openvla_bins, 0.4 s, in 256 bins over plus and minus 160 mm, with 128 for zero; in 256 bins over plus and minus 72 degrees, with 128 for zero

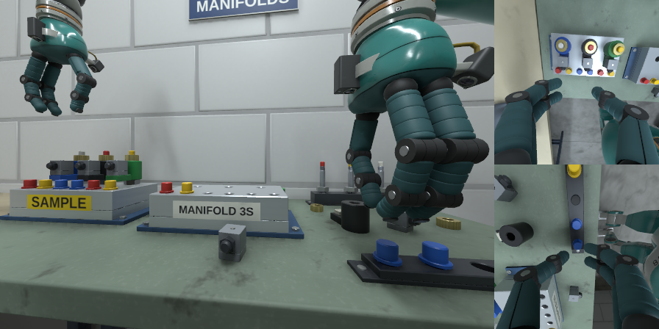R 132 31 156, -1 100 0, -10 0 -99, 22, tips 0 -20 146, 12 19 147, -12 19 147. L -357 -115 318, 1 100 1, 99 -1 -10, 44, tips 0 32 146, 12 -30 147, -12 -30 147. Base. Head 6 0. Camera 103, 0 -100 0

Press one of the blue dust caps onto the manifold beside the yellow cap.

129 138 128 128 128 128 45 128 128 128 128 128 128 128 128 128 128 128 128 128 128 128 91 128 128 128 128 128 128 128 128 128 128 128 128 128 128
